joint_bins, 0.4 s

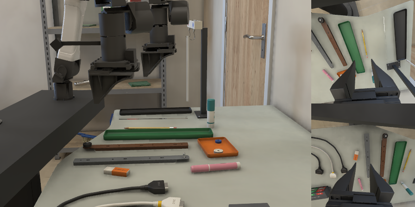R joints 43 20 88 69 87 44, 283 -39 187, 0 8 -100, 3 100 8, 38. L joints 4 13 95 70 89 2, 351 274 194, 3 -2 -100, 3 100 -2, 44. Camera 528 -862 382, -13 96 -25, 99 13 -2

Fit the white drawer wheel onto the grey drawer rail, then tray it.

115 154 111 97 112 77 129 151 126 147 115 122 153 150
